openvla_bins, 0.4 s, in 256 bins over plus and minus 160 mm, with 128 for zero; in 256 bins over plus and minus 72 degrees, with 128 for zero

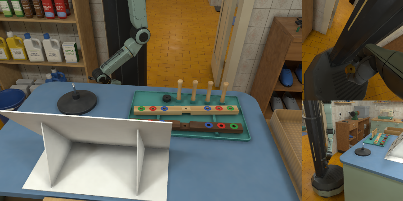R -260 -37 1651, 0 79 61, 54 -51 67, 19, tips 20 30 148, 20 82 150, 8 54 76, -13 52 68. Camera 1480, 0 -79 -61

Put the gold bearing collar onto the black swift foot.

128 107 112 128 128 128 10 128 128 128 128 128 128 128 128 128 128 128 128
